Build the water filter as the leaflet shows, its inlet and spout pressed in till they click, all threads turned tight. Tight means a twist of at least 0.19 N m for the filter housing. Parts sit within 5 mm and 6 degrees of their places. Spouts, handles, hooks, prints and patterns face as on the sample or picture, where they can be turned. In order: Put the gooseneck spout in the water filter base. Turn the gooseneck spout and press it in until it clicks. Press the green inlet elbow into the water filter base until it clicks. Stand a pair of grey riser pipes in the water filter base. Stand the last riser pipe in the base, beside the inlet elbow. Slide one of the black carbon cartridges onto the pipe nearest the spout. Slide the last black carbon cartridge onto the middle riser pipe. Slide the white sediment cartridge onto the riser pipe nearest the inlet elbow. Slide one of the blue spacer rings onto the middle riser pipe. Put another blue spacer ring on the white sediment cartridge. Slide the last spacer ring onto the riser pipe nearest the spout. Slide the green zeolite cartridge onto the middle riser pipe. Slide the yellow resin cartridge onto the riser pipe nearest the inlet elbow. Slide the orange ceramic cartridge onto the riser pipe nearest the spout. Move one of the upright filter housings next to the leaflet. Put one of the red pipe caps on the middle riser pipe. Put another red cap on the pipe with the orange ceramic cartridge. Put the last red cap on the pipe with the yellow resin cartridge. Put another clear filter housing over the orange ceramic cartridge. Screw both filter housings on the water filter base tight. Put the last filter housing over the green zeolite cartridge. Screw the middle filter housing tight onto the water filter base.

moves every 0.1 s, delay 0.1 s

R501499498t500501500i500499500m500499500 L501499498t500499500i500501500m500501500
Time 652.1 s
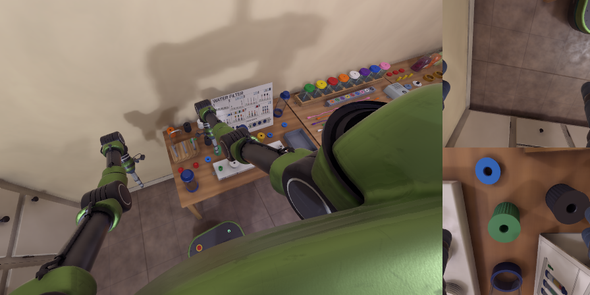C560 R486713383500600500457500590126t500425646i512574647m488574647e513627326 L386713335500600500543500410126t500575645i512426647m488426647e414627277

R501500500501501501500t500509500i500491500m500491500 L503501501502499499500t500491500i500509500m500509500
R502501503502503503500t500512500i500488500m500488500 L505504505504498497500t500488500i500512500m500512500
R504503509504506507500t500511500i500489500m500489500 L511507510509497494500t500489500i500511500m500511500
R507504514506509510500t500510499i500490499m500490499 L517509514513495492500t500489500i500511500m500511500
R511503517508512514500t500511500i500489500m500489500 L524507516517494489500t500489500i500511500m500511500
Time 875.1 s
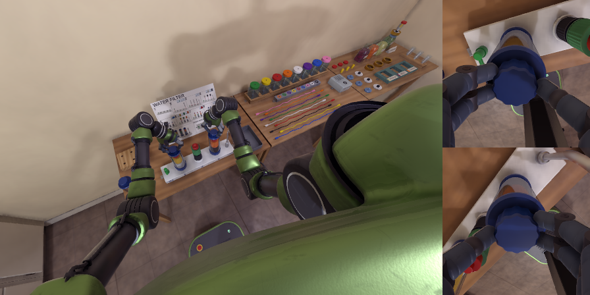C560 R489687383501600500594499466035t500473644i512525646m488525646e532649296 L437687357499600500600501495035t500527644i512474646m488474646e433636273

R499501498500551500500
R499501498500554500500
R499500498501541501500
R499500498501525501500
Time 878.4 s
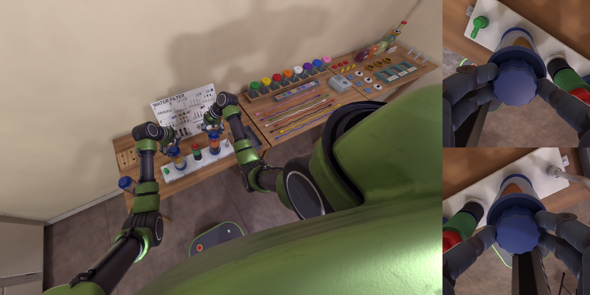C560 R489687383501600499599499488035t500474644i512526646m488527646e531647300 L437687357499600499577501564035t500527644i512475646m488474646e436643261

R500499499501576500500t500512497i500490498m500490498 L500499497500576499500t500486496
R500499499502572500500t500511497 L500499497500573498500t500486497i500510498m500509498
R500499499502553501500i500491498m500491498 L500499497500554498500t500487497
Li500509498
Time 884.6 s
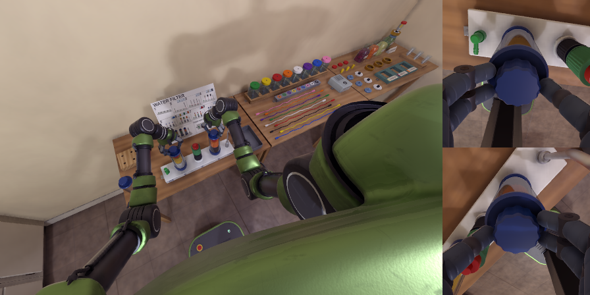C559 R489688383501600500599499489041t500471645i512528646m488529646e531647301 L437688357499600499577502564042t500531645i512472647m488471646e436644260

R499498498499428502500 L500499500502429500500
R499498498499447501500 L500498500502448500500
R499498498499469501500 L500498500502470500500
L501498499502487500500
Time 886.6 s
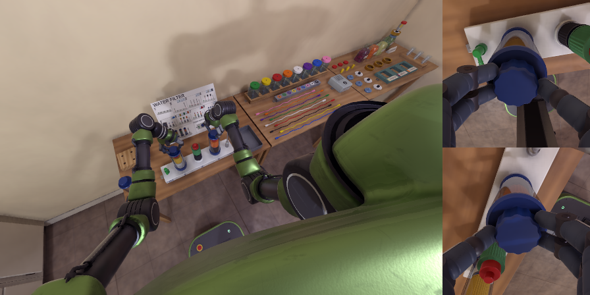C560 R490688383500600499569499428035t500473645i512526646m488526646e532650291 L437688357499600501600501499035t500527644i512475646m488475646e434636272

Rt500509498i500493499m500492498 L500499497499513499500t500489497m500508498
Rt500507499i500494499m500493499 Li500509498
R500499499 Lt500490498
Rt500508498m500492498 Li500508498m500508498
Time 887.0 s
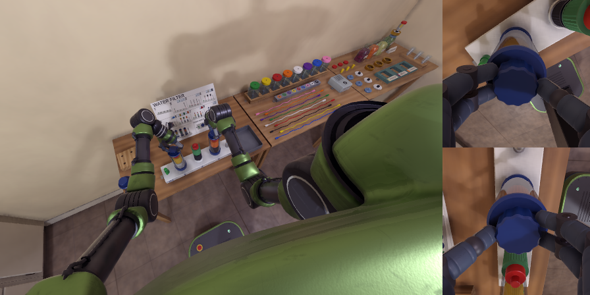C560 R490688383500600500555500416036t500474645i512527646m488527647e532650290 L437688357500600500598500481036t500527644i512474646m488474646e433635274

Rt500506499i500495499m500494499 Lt500493499i500506499m500506499
R500499499500498500500t500502500i500498500m500498500 L500499498500498500500t500497500i500502500m500502500
R500499499500493500500t500499500i500501500m500501500 L500499498500492500500t500501500i500499500m500499500
R500499498500474500500t500498500i500502500m500502500 L500500498500474500500t500502500i500498500m500498500
R500500498500453500500t500498500i500502500m500502500 L500500499500453500500
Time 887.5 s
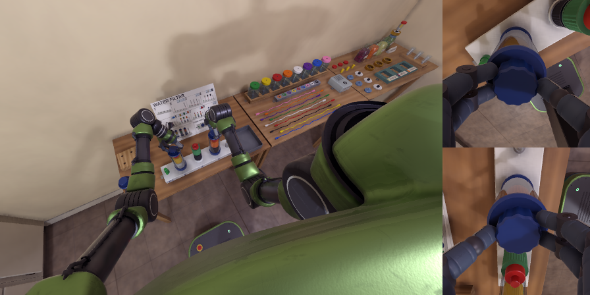C559 R490688384500600500558500418039t500472645i512528647m488528647e532650290 L437688357500600500599500484039t500529645i512473647m488473647e433636273

R499500498500437500500t500498500 L500500499500436500500m500499500
R499499498500429501500 L500499500500428500500
R499498498500426501500 L500499499501426500500t500500499
R499498499500425501500 L500499499501425500500
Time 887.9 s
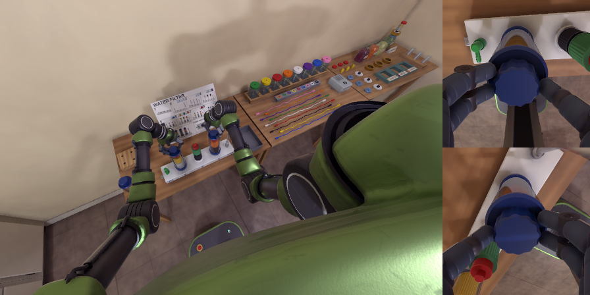C559 R490688383501600500595499469042t500470645i512529647m488529647e532648298 L437688357499600499588501548041t500530645i512472647m488472647e436642263

R499498499500425501500 L500499499502425500500
R499498499499428501500 L500498500502429500500
R499498498499447501500 L500498501502448499500
R499498498499469501500 L500498500502470499500
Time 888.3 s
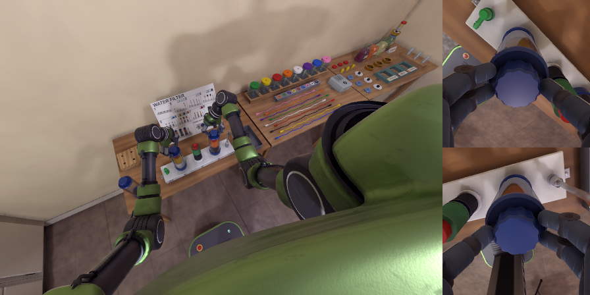C559 R489688383501600501588499547042t500470645i512529647m488529647e529642309 L436688357499600499528502596042t500531644i512472647m488472647e439646255

Rt500499500 Li500498500m500499500
Lt500499501m500499500
hold
Lt500500501
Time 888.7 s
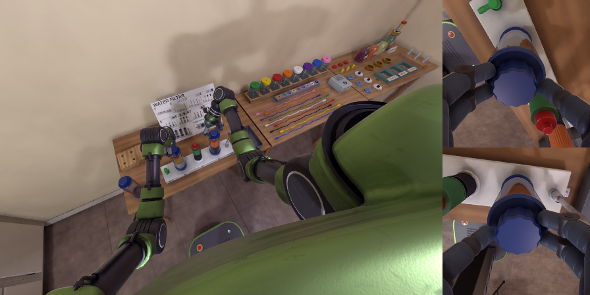C559 R489688383500600500579500562043t500469645i512529647m488530647e528641311 L437688358500600500511500599042t500530645i512471647m488471647e440647255

Rt500504500i500496500m500496500 Lt500497501i500504500m500504500
R500499499500502500500t500505499i500496499m500495499 L500500499500502501500t500498499i500503499m500503499
R500499499500507500500t500503500i500497500m500497500 L500499499500506500500t500490498i500509498m500508498
R500499499500525500500t500504499i500496499m500495499 L501500498500525500500t500483494i500514496m500514496
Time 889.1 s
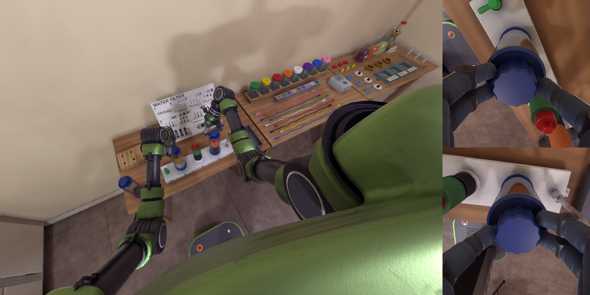C559 R489688383500600500580500560039t500472645i512528647m488528647e528642311 L437688358500600500512500599038t500528645i512473646m488472646e440647255

R500500499500546500500t500510497i500491498m500491498 L501499498500546500500t500481494i500515496m500516496
R500500499501563500500t500515495i500488497m500487496 L501499498500563500500i500515496
R499499499501572500500t500513496i500490497m500489497 L501499498500572500500t500483495i500513497m500513497
R500499499501574500500t500513497i500490498m500489497 L501499498500575499500t500485496i500512497m500512497
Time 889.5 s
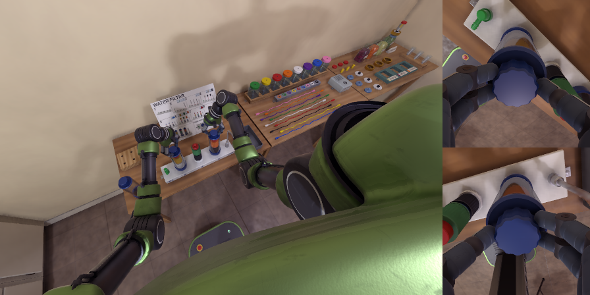C560 R490688383501600500600499508035t500473644i512526646m488526646e531646302 L437688357499600499563501578035t500527644i512475646m488474646e437645259

R500499499501575501500t500512497i500491498m500490498 L501499497500576499500t500486496i500510497m500511497
R500499499501575501500 L500499497500576498500t500487497m500510498
R500499499501572501500t500511497i500492498m500491498 L500499497500573498500t500488497i500509498
R499499499502553501500 L500499497500554498500m500509498
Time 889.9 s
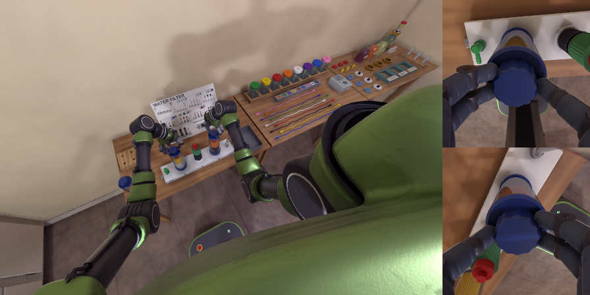C560 R490688383501600499575499434036t500473645i512525646m488526647e532650292 L437688357499600500600501508036t500527645i512475646m488474646e434638270

Rt500510498i500493498 Lt500489497i500508498
R499498499
Rm500491498 Li500508498m500508498
R499498499500501500500t500509498 Lt500490498
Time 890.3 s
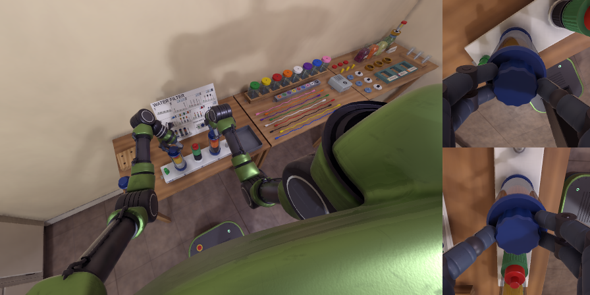C560 R490688383500600501555500416036t500473645i512526646m488526647e532650290 L437688357500600500598500481036t500527645i512474646m488474646e433635274

Rm500492498
Rt500508498i500493498
Rt500506499i500495499m500494499 Lt500492499i500506499m500506499
R499499499500498500500t500502500i500498500m500498500 L500499497500498500500t500497500i500502500m500502500
R499499499500493500500t500499500i500501500m500501500 L500499498500493500500t500501500i500499500m500499500
R499499498500474500500t500498500i500502500m500502500 L500500498500474500500t500502500i500498500m500498500
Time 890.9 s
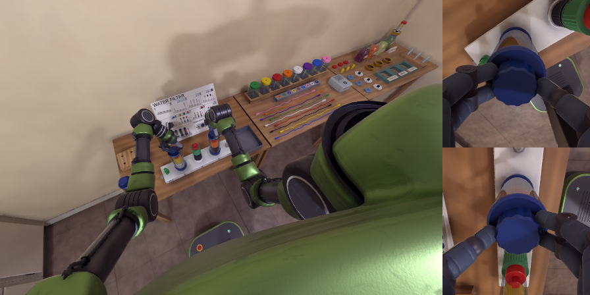C560 R490688383500600500556500417037t500473645i512527647m488528647e532650290 L437688357500600500598500481037t500528645i512473647m488473647e433635274

R499499498500453500500t500497500i500502500 L499500499500453500500
R500499497500437500500m500501500 L499500498500436500500
R500499498500429500500 L500499499500428500500t500501500
R499499498500426501500m500501500 L500498500500426500500t500500499
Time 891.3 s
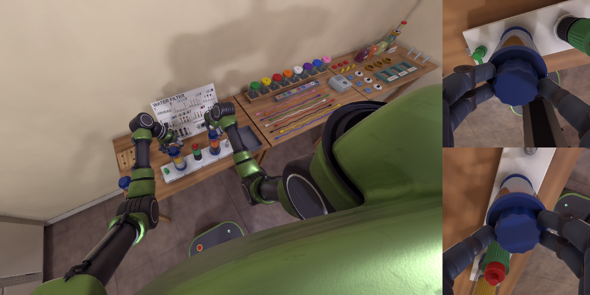C559 R490688383501600500587499451042t500470645i512529647m488529647e532649295 L437688357499600499596501529041t500530645i512472647m488471647e435641266

R499499499500425501500 L500498500501425500500
R499498499500425502500 L500499500501425500500
R500498499500428502500 L500499500502429500500
R499498498499447502500 L500498500502448500500
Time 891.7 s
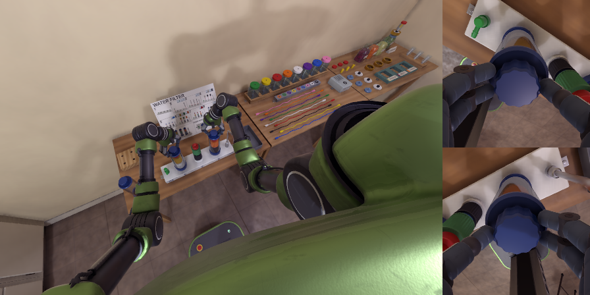C559 R489689383501600501596499529043t500470645i512529647m488530647e530644307 L436688357499600498545502589042t500531645i512472647m488471647e439646257

R499498498499469501500 L501498500502470500500
Rt500499501 Li500499500m500499500
L500499499501496500500t500500501
Rt500499500
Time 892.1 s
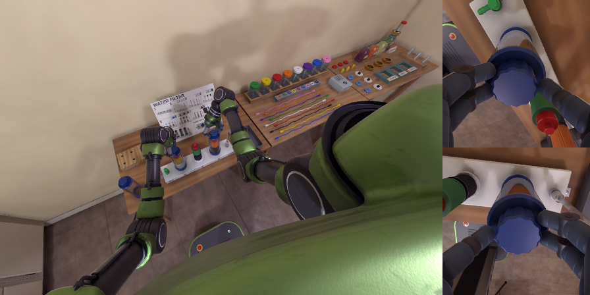C559 R489688383499600500579501562043t500469646i512529647m488530647e528642311 L437688358500600500511500599042t500530644i512471647m488471647e440647255

Li500499500
Rt500504500i500496500m500496500 Lt500497500i500503500m500504500
R500499499500502500500t500507499i500495499m500495499 L500499498500501500500t500495499i500505499m500504499
R500499499500507500500t500514496i500490497m500489497 L500499498500506500500t500497500i500503500m500503500
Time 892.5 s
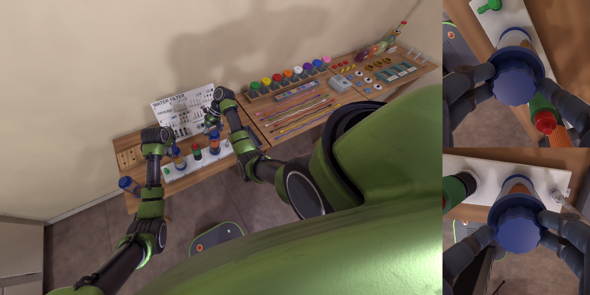C559 R489688383499600500579501562039t500472646i512528647m488528647e528641311 L437688358500600500511500599039t500529645i512472647m488472647e440647255

R500500499500525500500t500520493i500485495m500484495 L500500498500525500500t500494499i500505499m500505499
R500499499501546499500t500513496i500489497m500489497 L501500498500546500500t500488497i500510498m500510498
R500499499501563499500t500508498i500493499m500492498 L501500498500563500500t500484494i500513496m500513496
R500499499501572500500 L501499498500572499500t500486495i500510497m500510497
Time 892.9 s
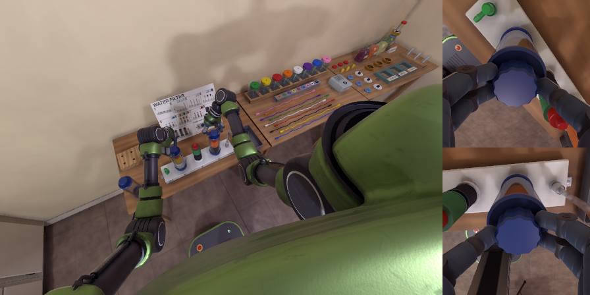C560 R489689383501600500596499528036t500474645i512527646m488527646e530645305 L437688357499600499546501589036t500527645i512475646m488474646e438646257

R500499499500575501500t500510497i500492498 L501499498500575499500t500486497
R500499499501576501500m500491498 L501499498500576499500t500487497i500508498m500508498
R500499499501576501500 L501499497500577499500
R500499499502572500500 L500499497500573498500
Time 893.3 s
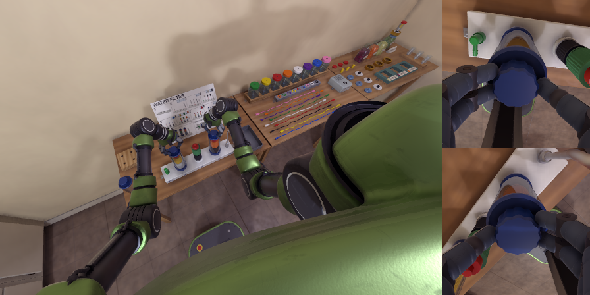C560 R490689383501600499586499450036t500473644i512526646m488526646e532649294 L437689357498600500596502528036t500527645i512475646m488474646e435640267

R500499500502553501500t500512497i500492498 L500499497500554498500
Lt500488497
Li500508498
hold
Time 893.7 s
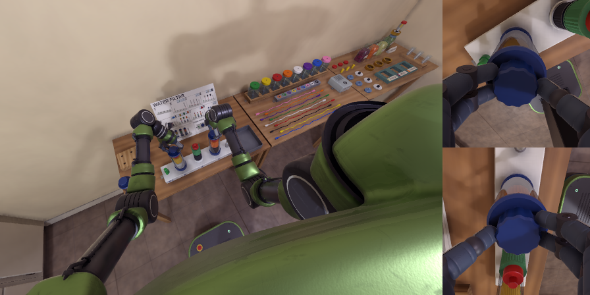C560 R490689383499600500556500417036t500474644i512527646m488527646e532650290 L437689357500600501598500482036t500527645i512474646m488474646e433635274

hold
hold
R500498498500499500500t500508498i500493498m500493498 L500498498500498500500t500491498i500506499m500506499
R500498498500493500500t500503500i500498500m500497500 L500498498500493500500t500497500i500502500m500502500
R500499498500474500500t500499500i500501500m500501500 L500499498500474500500t500501500i500499500m500499500
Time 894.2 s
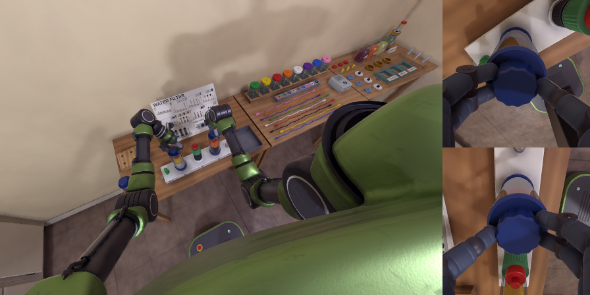C560 R490689383500600500556500417036t500474644i512527646m488527646e532650290 L437688357500600500598500481036t500527645i512474646m488474646e433635274

R499499498500453499500t500498500i500502500m500502500 L500499498500453500500t500502500i500498500m500498500
R499499497500437500500 L500499498500436500500
R499499498500429500500 L500499499500428500500
R499499498500426501500 L500499500501425500500
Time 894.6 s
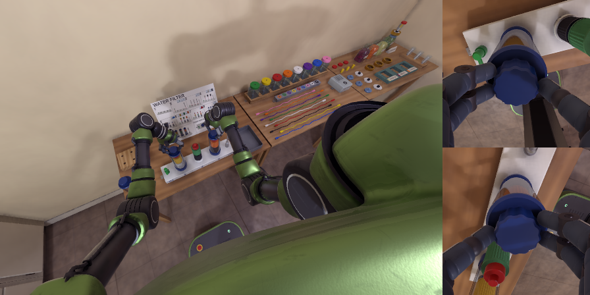C559 R490689383501600499587499451041t500471645i512529646m488529646e532649295 L437689357499600499596501529041t500530645i512472647m488472646e435641266

R499499499500425501500 L500499500501425500500
R500499499500425502500 L500499500502425500500
R500498499500428502500 L500498500502429499500
R499498498499447502500 L500498500502448499500
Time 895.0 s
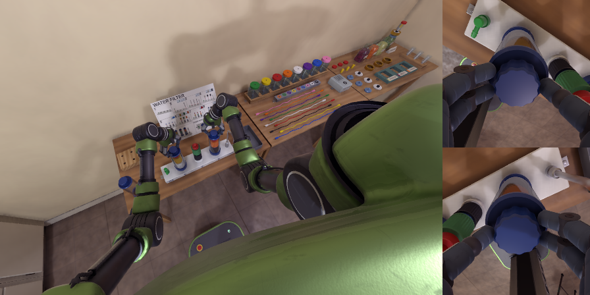C559 R489689383501600500596499529041t500471645i512529646m488529646e530644307 L436689357499600498545502589042t500531645i512472647m488471646e439646256

R499497498499469501500 L500498500502470500500
Rt500501499
Li500499500
R500499498
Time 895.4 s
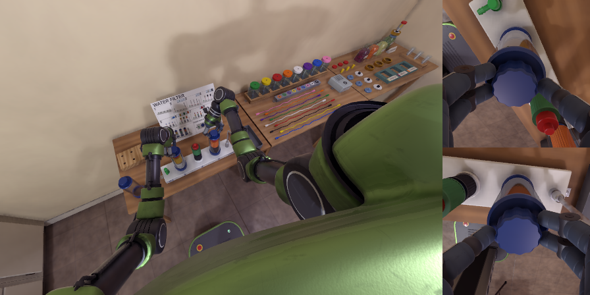C559 R489688383499600500579501562041t500472644i512529646m488529646e528642311 L437688358500600500511500599041t500530645i512472647m488471646e440647255

hold
Rt500501501i500497500m500496500 Lt500497500i500503500m500503500
R500500499500502500500t500505500i500495499m500494499 L500499499500501500500t500495499i500504499m500504499
R500499499500507500500t500514497i500488498m500488497 L500499498500506500500t500498500i500503500m500503500
R500500499500526500500t500520493i500484495m500483495 L500499498500525500500t500495499i500505499m500505499
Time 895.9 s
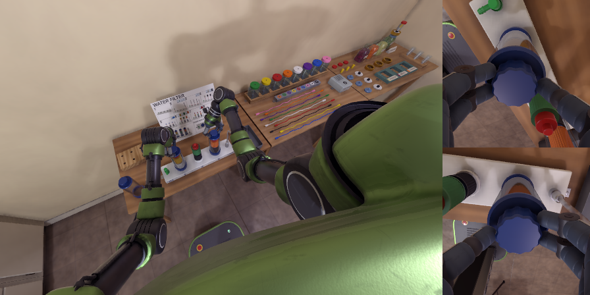C559 R489689383499600500579501561038t500473644i512528646m488528646e528642311 L437688358499600500511500599038t500528645i512473646m488472646e440647255

R500500499501547499500t500518494i500485496m500484496 L500500498500547500500t500487496i500510497m500511497
R500500499501563499500t500518494 L501500498500564499500t500481494i500515496m500514496
R500499499501571500500t500517495 L501500498500572499500t500483495i500512497m500512497
R500499500500574501500t500516495i500487497m500486496 L501499498500575499500
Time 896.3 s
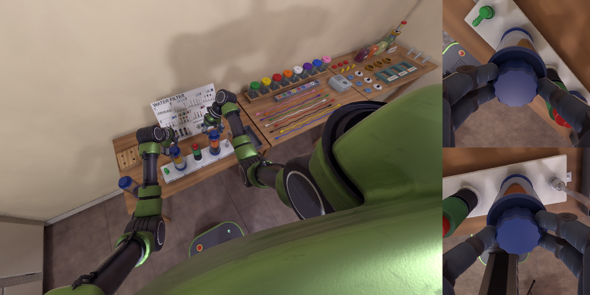C559 R489689383501600500598499518035t500474644i512526646m488526646e531646302 L437689357499600499555501583035t500527645i512475646m488475646e437645259

R500499500501576501500t500515496i500488498m500487497 L501499498500576499500t500485496i500510498m500510498
R501500499501576501500t500514496 L501499497500576499500t500486496i500509498m500509498
R501499499502572500500i500489497m500488497 L501499497500572498500t500487497
R500499499502553501500t500513496i500490497m500489497 L500499497500553498500t500488497i500508498m500508498
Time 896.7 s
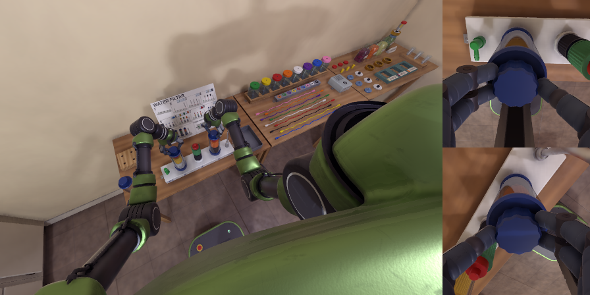C559 R490689383500600499581499441035t500474644i512526646m488526646e532650292 L437689357498600500598502517035t500527645i512475646m488474646e434638270

Rt500512497i500491498m500490498 L500499497499531498500
Rt500511497m500491498 Lt500489497
Ri500491498 Li500507498m500507498
L500499497500501500500
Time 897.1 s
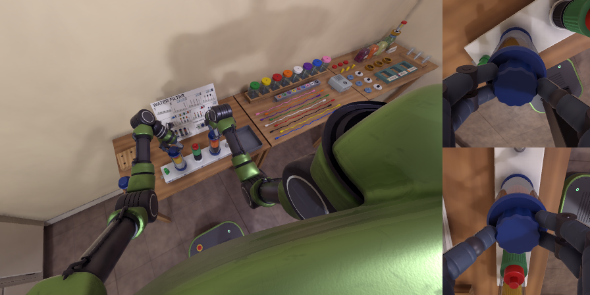C560 R490689383500600500555500417036t500474644i512526646m488527646e532650289 L437689357500600500598500481036t500527645i512474646m488474646e433635274

hold
hold
R500499499500499500500t500508498i500494498m500493498 L500499498500498500500t500492498i500507499m500506499
R500499499500493500500t500503500i500498500m500498500 L500499498500492500500t500497500i500502500m500502500
R500499498500475500500t500499500i500501500m500501500 L500499498500473500500t500501500i500499500m500499500
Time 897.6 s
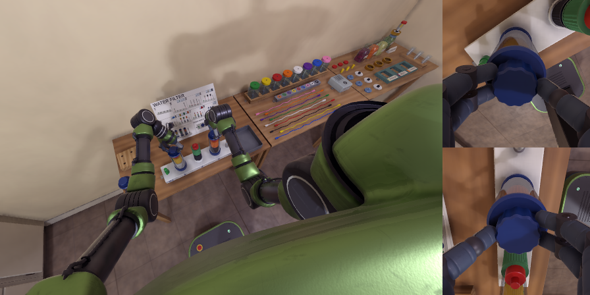C560 R490689383500600500556500417036t500474644i512527646m488527646e532650290 L437689357500600500598500481036t500527645i512474646m488473646e433635274

R500500498500453499500t500498500i500502500m500502500 L499499498500453500500t500502500i500498500m500498500
R499500498500437500500 L499499498500436500500
R499499498500429500500 L500499499500428500500
R499499498500426501500 L500499500501425500500
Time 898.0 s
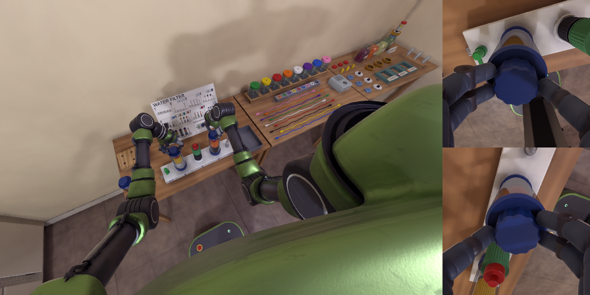C559 R490689383501600499587499451041t500471645i512529646m488529647e532649295 L437689357499600499596501529041t500530645i512472646m488472646e435641266

R499498499500425501500 L500499500501425499500
R499498499500424502500 L500499500502425500500
R499498499500428502500 L500498500502429500500
R499498498499447502500 L500498500502448500500
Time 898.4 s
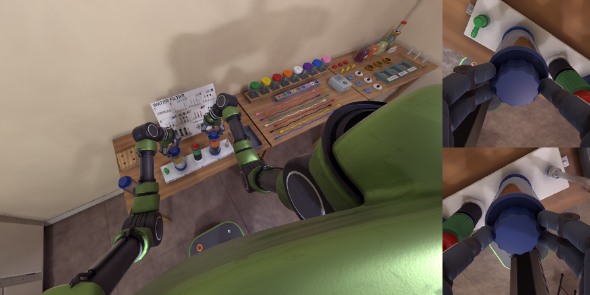C559 R489689383501600500596499530041t500471645i512529646m488529647e530644307 L436689357499600498545502589042t500531645i512472646m488471646e439646256

hold
hold
R500499498500496500500 L500499499501496500500
R500499498
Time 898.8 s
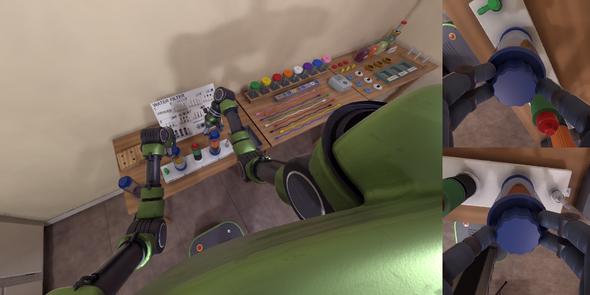C560 R489689383499600500579501561041t500471644i512529646m488529647e528642311 L437688358500600500511500599041t500529645i512472646m488471646e440647254

hold
hold
R500499499500502500500t500502501i500497500m500497500 L500500498500501500500t500497501i500503500m500503500
R500499499500507500500t500503500m500496499 L500499498500506500500t500496499i500504499m500504499
R500499499500525499500t500511498i500491498m500490498 L500500498500525500500t500489497i500510498m500510498
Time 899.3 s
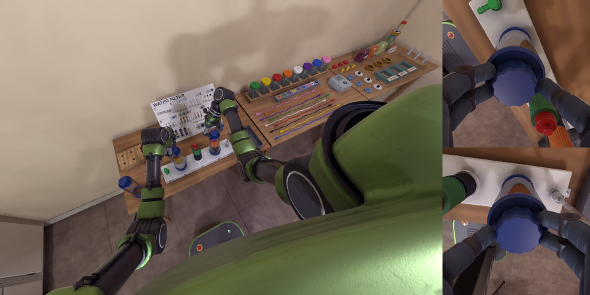C559 R489689383499600500579501561040t500472645i512528646m488529647e528642311 L437689358500600500511500599039t500528645i512472646m488472646e440647254

R500500499500546499500t500519494i500485496m500484496 L501500498499547500500t500482494i500515496m500515496
R500500499500563500500 L501500498500564500500
R500499499501572500500t500518494i500486496m500485496 L501499498500572499500t500482495
R500499499501575500500t500516495i500488497m500487497 L501499498501575499500t500484495i500512497m500511497
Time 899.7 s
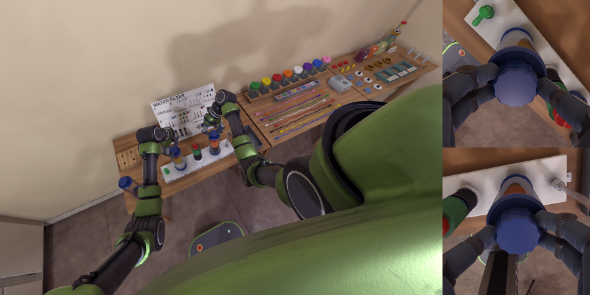C560 R489689383501600500598500519035t500474645i512526646m488527646e531646302 L437689357499600499555501583035t500527645i512475646m488475646e437645259

R500499499501575500500t500514496i500489498m500488497 L501499498500576499500t500486496i500510498m500510498
R500499499501575501500t500513497i500490498m500489498 L501499497500576499500t500487497i500509498m500509498
R500499499502572501500t500512497i500491498m500490498 L501499497500572498500
R500499500502553501500t500511497 L500499497500553498500t500488497i500509498m500508498
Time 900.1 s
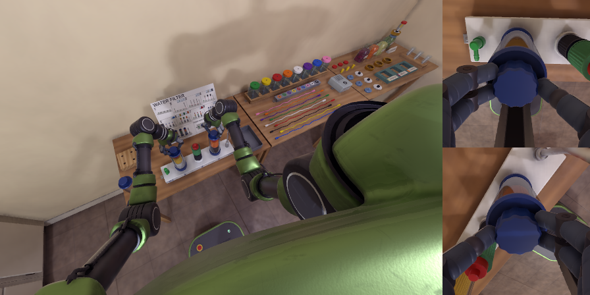C560 R490689383501600499581499441036t500473645i512526646m488526647e532650292 L437689357498600500598502517035t500527645i512475646m488474646e434638270

Rt500511497i500492498m500491498 L500499497500531498500t500489497
Rt500510498i500493498m500492498 Li500508498
Rt500509498
Rm500492498 L500499497499501500500m500507498
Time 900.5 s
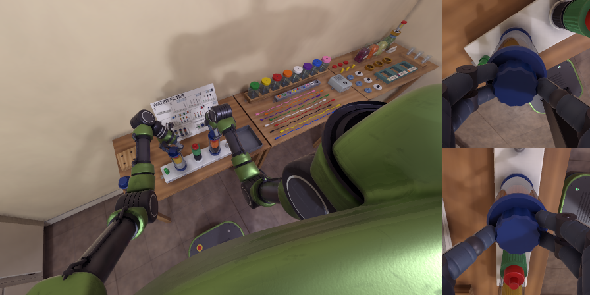C560 R490689383500600500555500417036t500473645i512527646m488527647e532650290 L437689357500600501598500481036t500527645i512474646m488474646e433635274

Rt500508498 Lt500490498
hold
Rt500506499i500495499m500494499 Lt500492499i500506499m500506499
R500499498500499500500t500502500i500498500m500498500 L500499498500498500500t500497500i500502500m500502500
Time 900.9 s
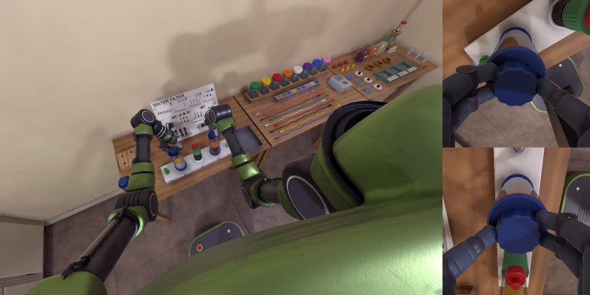C560 R490689383500600500555500417037t500474645i512527646m488527647e532650290 L437689357500600500598500480036t500527645i512474646m488474646e433635274

R500499498500493500500t500499500i500501500m500501500 L500499498500492500500t500501500i500499500m500499500
R500499498500475500500t500498500i500502500m500502500 L500499498500473500500t500502500i500498500m500498500
R499500498500453500500t500498500i500502500m500502500 L499500498500452500500
R499499498500437500500 L499500499500436500500
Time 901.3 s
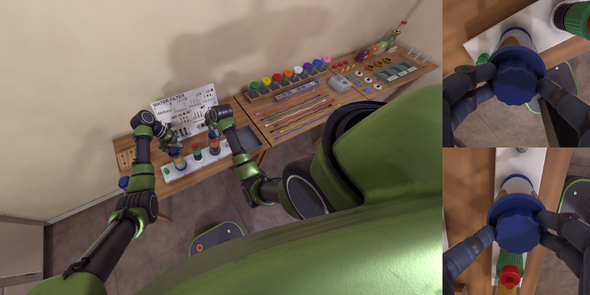C560 R490689383500600500571499430041t500471645i512529647m488529647e532650291 L437689357500600500600500502040t500529645i512472647m488472646e434637271

R499499498500429500500 L500499499500429500500t500500499
R499498498501426501500 L500498500501426500500t500500499
R499499499500425501500 L500498500501425500500
R500498499500425502500 L500499500501425500500
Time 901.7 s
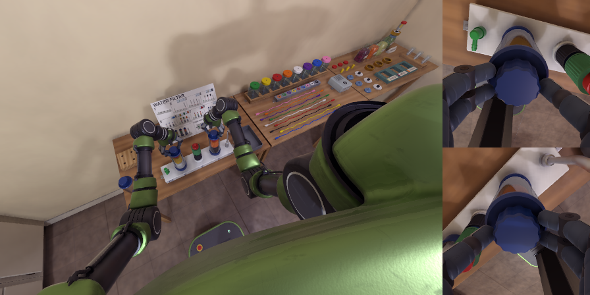C559 R489689383501600500600499499042t500470645i512529647m488530647e531647301 L436689357499600499570502572042t500531645i512472647m488471646e436644260

R500498499500428502500 L500499500502429500500
R499498498499447502500 L500499500502448500500t500498500
R499498498499469501500 L501498500502470500500
Lt500499500i500499500
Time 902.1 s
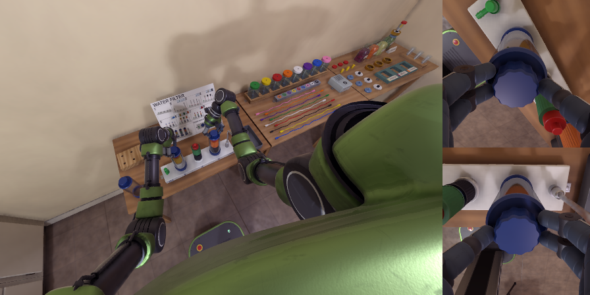C560 R489689383499600500581501559042t500470645i512529647m488530647e529642310 L437689357500600499514501599041t500530645i512472647m488471646e440646255

Rt500499500 L500498499501496500500m500499500
hold
Li500499500
Rt500504500i500496500m500495500 Lt500498501i500503500m500503500
R500499499500502500500i500495500m500494500 L500500498500501500500t500496500i500504499m500504499
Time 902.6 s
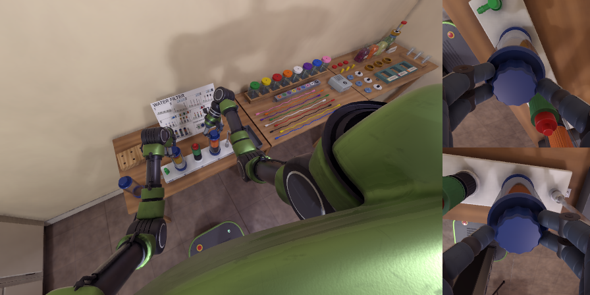C559 R489689383499600500579501562043t500470645i512529647m488530647e528642311 L437689358500600500511500599041t500529645i512471647m488471646e440647255

R500499499500507500500t500505500i500495500 L500500498500506500500t500499501i500503500m500503500
R500500499501525500500t500503499i500497499m500496499 L501500498500525500500t500495499i500505499m500505499
R499500499501546499500t500512496i500491497m500490497 L501500498500547500500t500487496i500510497m500510498
R499500499500563500500t500520493i500485496m500484495 L501500498500564500500t500481494i500514496m500513497
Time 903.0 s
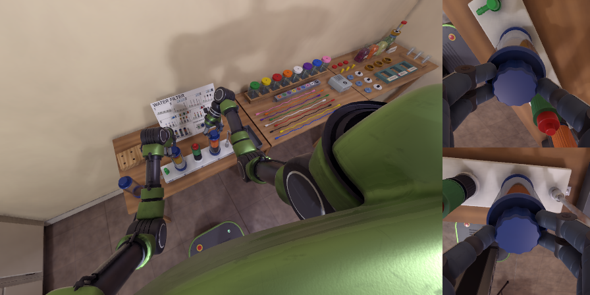C559 R489689383500600500586500551037t500472645i512527647m488527647e529643308 L437689357500600500523500597037t500528645i512473646m488473646e439646255

R499499499500572500500i500486496 L501500498500572500500t500484495i500511497m500510497
R500499499500575501500t500521493i500484496m500483495 L501499498500575499500m500510498
R500499499501575501500 L501499498500576499500t500486496i500510498m500509498
R500499499501575501500 L500499497500576498500t500488497i500509498m500508498
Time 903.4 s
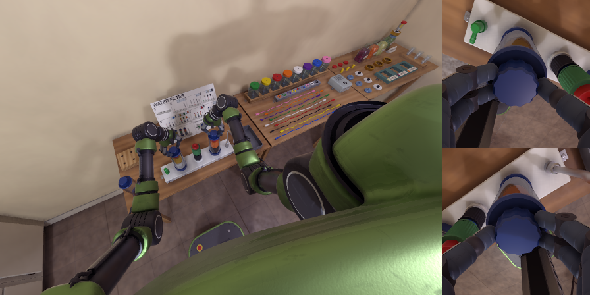C559 R489689383501600499598499478035t500474645i512526646m488526647e532648296 L437689357498600499583502555035t500527645i512475646m488474646e435642264

R500499499502571500500 L500499497500572498500
R500499500502553501500 L500499497500553498500t500489497i500508498m500507498
hold
Rt500519494i500485496m500484495 L500499497499513499500t500490498m500507499
